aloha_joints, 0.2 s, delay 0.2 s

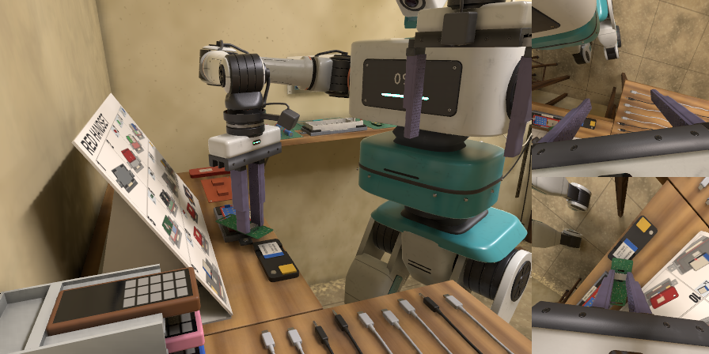R joints 99 27 -93 97 -82 90 -30, 458 -93 46, 1 0 -100, 99 17 1, 25. L joints 134 48 -92 121 131 -100 76, 293 179 219, 0 0 -100, 0 100 0, 128. Torso joints 284. Base. Camera 819 423 358, -58 -74 -34, -78 62 -4
[2.338, 0.846, -1.610, 2.119, 2.292, -1.749, 1.330, 1.00, 1.729, 0.479, -1.628, 1.689, -1.436, 1.569, -0.531, 0.19, 0.284, 0.000, 0.000, 0.000]

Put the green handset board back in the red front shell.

[2.339, 0.845, -1.611, 2.119, 2.292, -1.750, 1.331, 1.00, 1.742, 0.647, -1.637, 1.816, -1.432, 1.575, -0.268, 0.00, 0.284, 0.000, 0.000, 0.000]
